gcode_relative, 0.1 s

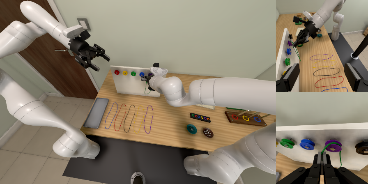R 477 -2 278, 79 28 -55, 19 -96 -22, 1. L 389 232 431, -21 -83 -52, -97 24 2, 85. Camera 19 9 700, 62 8 -78, 12 -99 0

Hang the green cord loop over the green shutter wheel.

T1 G91 G1 X-1.2 Y-3.7 Z8.0 A3.2 B1.6 C-1.4 S0.0
